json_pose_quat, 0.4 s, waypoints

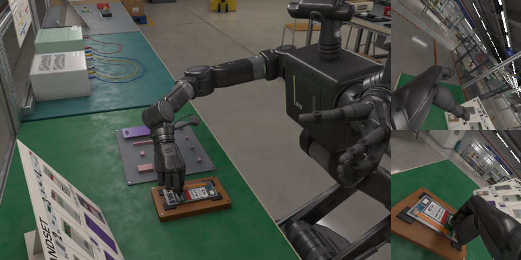R 563 132 36, 0 21 -98, -1 98 21, 0, tips 21 44 80, 18 47 124, 6 44 75, -10 40 66, -22 39 60. L 417 495 381, 99 -6 -15, -4 -99 11, 96, tips 15 12 123, 21 -106 124, 4 -106 125, -13 -107 122, -28 -104 102. Base. Camera 752 903 665, -26 -84 -48, -96 30 0
{"right": {"position": [0.563, 0.132, 0.036], "rotation": [0.001, 0.004, -0.994, -0.106], "gripper": 0.000, "thumb": [0.021, 0.044, 0.080], "index": [0.018, 0.047, 0.124], "middle": [0.006, 0.044, 0.075], "ring": [-0.010, 0.040, 0.066], "little": [-0.022, 0.039, 0.060]}, "left": {"position": [0.417, 0.495, 0.381], "rotation": [0.056, 0.757, 0.021, 0.651], "gripper": 0.096, "thumb": [0.015, 0.012, 0.123], "index": [0.021, -0.106, 0.124], "middle": [0.004, -0.106, 0.125], "ring": [-0.013, -0.107, 0.122], "little": [-0.028, -0.104, 0.102]}, "base": [0.000, 0.000, 0.000]}

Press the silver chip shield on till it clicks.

{"right": {"position": [0.563, 0.133, 0.028], "index": [0.017, 0.048, 0.124], "middle": [0.006, 0.043, 0.075], "little": [-0.023, 0.039, 0.059]}, "left": {"rotation": [0.055, 0.757, 0.021, 0.651]}}
